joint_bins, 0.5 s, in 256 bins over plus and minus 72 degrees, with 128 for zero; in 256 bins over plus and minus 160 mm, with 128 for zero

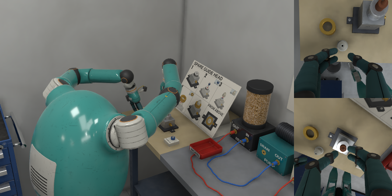R joints 99 7 -56 37 74 -97 124, 563 65 980, 0 1 -100, 24 -97 -1, 22, tips 0 -20 145, 12 19 146, -12 19 146. L joints 65 61 -50 117 68 -86 138, 470 179 936, 30 -10 -95, -31 -95 0, 24, tips 0 20 144, 12 -21 146, -12 -20 146. Torso joints 478. Base. Camera -679 -1024 1868, 63 63 -45, 71 -70 1

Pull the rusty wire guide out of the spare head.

127 128 128 129 128 128 129 47 128 128 128 128 128 128 128 128 128 128 128 128 128 128 128 128 62 128 128 128 128 128 128 128 127 128 128 128 128 128
